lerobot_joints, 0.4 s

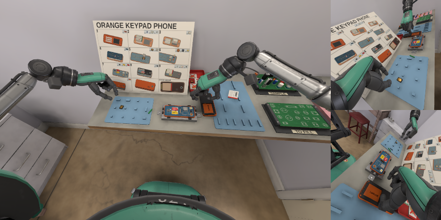R joints 70 46 -64 92 99 -77 -52, 489 -128 39, -4 -7 -100, -4 100 -7, 32, tips 16 15 108, 16 79 109, 6 44 73, -10 40 66, -21 39 59. L joints 15 62 -5 105 101 -62 -30, 472 268 59, -3 -34 -94, -71 67 -22, 6, tips 15 -32 124, 15 -62 126, 6 -43 74, -10 -40 66, -22 -39 60. Torso joints 242. Base. Head 5 46. Camera 133 7 431, 59 6 -80, 8 -100 -1
{"right_j1.pos": 70.2, "right_j2.pos": 45.7, "right_j3.pos": -64.5, "right_j4.pos": 91.9, "right_j5.pos": 98.8, "right_j6.pos": -76.7, "right_j7.pos": -52.0, "right_grip.pos": 33, "right_thumb_x.pos": 15.8, "right_thumb_y.pos": 14.9, "right_thumb_z.pos": 108.4, "right_index_x.pos": 15.7, "right_index_y.pos": 79.3, "right_index_z.pos": 109.2, "right_middle_x.pos": 6.3, "right_middle_y.pos": 43.8, "right_middle_z.pos": 73.4, "right_ring_x.pos": -10.0, "right_ring_y.pos": 40.2, "right_ring_z.pos": 65.7, "right_little_x.pos": -21.5, "right_little_y.pos": 39.0, "right_little_z.pos": 59.2, "left_j1.pos": 14.6, "left_j2.pos": 62.4, "left_j3.pos": -5.2, "left_j4.pos": 105.2, "left_j5.pos": 101.2, "left_j6.pos": -62.4, "left_j7.pos": -29.8, "left_grip.pos": 6, "left_thumb_x.pos": 15.0, "left_thumb_y.pos": -31.8, "left_thumb_z.pos": 124.4, "left_index_x.pos": 15.3, "left_index_y.pos": -61.6, "left_index_z.pos": 125.7, "left_middle_x.pos": 6.0, "left_middle_y.pos": -43.4, "left_middle_z.pos": 74.0, "left_ring_x.pos": -9.6, "left_ring_y.pos": -40.5, "left_ring_z.pos": 66.1, "left_little_x.pos": -21.6, "left_little_y.pos": -38.8, "left_little_z.pos": 59.9, "t1.pos": 242.4, "forward.pos": 0.0, "left.pos": 0.0, "turn_left.pos": 0.0, "pan.pos": 4.8, "tilt.pos": 46.1}

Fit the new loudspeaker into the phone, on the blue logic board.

{"right_j1.pos": 68.8, "right_j2.pos": 47.1, "right_j3.pos": -64.1, "right_j4.pos": 89.2, "right_j5.pos": 97.3, "right_j6.pos": -75.6, "right_j7.pos": -56.6, "right_grip.pos": 33, "right_thumb_x.pos": 16.1, "right_thumb_y.pos": 15.2, "right_thumb_z.pos": 108.2, "right_index_x.pos": 15.2, "right_index_y.pos": 79.5, "right_index_z.pos": 109.5, "right_middle_x.pos": 6.3, "right_middle_y.pos": 43.8, "right_middle_z.pos": 73.5, "right_ring_x.pos": -10.1, "right_ring_y.pos": 40.1, "right_ring_z.pos": 65.9, "right_little_x.pos": -21.2, "right_little_y.pos": 39.2, "right_little_z.pos": 59.5, "left_j1.pos": 9.9, "left_j2.pos": 68.1, "left_j3.pos": -5.4, "left_j4.pos": 112.5, "left_j5.pos": 90.4, "left_j6.pos": -54.6, "left_j7.pos": -4.4, "left_grip.pos": 0, "left_thumb_x.pos": 15.5, "left_thumb_y.pos": -35.5, "left_thumb_z.pos": 123.4, "left_index_x.pos": 16.2, "left_index_y.pos": -56.3, "left_index_z.pos": 123.8, "left_middle_x.pos": 6.3, "left_middle_y.pos": -43.7, "left_middle_z.pos": 74.5, "left_ring_x.pos": -9.9, "left_ring_y.pos": -40.0, "left_ring_z.pos": 65.6, "left_little_x.pos": -21.3, "left_little_y.pos": -39.5, "left_little_z.pos": 59.5, "t1.pos": 242.4, "forward.pos": 0.0, "left.pos": 0.1, "turn_left.pos": 0.0, "pan.pos": 4.8, "tilt.pos": 46.1}
